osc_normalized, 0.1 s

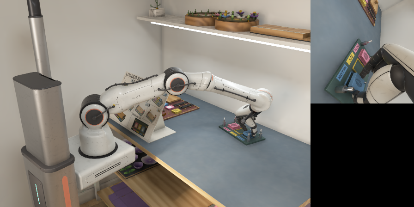R 769 -348 42, 39 -12 -91, 33 94 1, 22, tips 21 36 176, 22 94 178, 9 64 89, -14 61 80, -31 59 72. Base. Camera -599 -997 799, 66 64 -38, 70 -72 -1

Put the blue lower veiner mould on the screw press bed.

[-0.008, 0.005, -0.004, -0.013, -0.013, -0.014, 0.90, 0.000, 0.000, 0.000, 0.000, 0.000, 0.000, 0.000, 0.000, 0.000, 0.000, 0.000, 0.000, 0.000, 0.000, 0.000, 0.000, 0.000, 0.000]
